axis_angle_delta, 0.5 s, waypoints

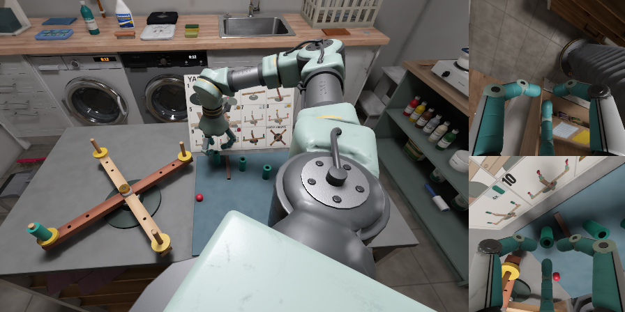R 389 -518 81, 0 0 -100, -88 47 0, 34, tips 0 -25 132, 21 13 132, -22 12 133. L 381 318 295, 0 0 -100, 3 -100 0, 22, tips 0 19 133, 17 -10 133, -16 -9 133. Base. Head -61 47. Camera 64 -70 635, 33 -59 -73, -87 -49 0

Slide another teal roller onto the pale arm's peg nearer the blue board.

right position: 0.0 0.1 -4.2; rotation: -0.55 -0.67 -0.49 0.1; thumb: 0.0 0.1 0.0; index: 0.0 0.0 0.0; middle: 0.0 0.0 0.0
left rotation: -0.09 -0.99 -0.10 0.1; gripper: 2.2; thumb: 0.0 0.1 0.0; index: 0.0 0.0 0.0; middle: 0.0 -0.1 0.0
base: 0.0 0.0 0.0
